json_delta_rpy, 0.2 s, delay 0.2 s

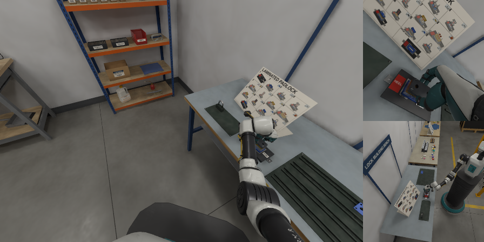R 610 -287 66, -1 -1 -100, 66 -75 0, 35, tips 15 22 124, 24 71 125, 6 72 125, -11 43 56, -22 42 51. Base. Camera 70 18 691, 66 18 -73, 26 -96 0

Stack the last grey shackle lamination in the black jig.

{"arm": {"position": {"x": 0.2, "y": -0.1, "z": 2.0}, "grip": 0.38, "thumb": {"thumb_x": -1.0, "thumb_y": -13.3, "thumb_z": 2.0}, "index": {"index_x": 0.9, "index_y": 7.1, "index_z": 1.0}, "middle": {"middle_x": 0.0, "middle_y": 7.1, "middle_z": 1.1}}}
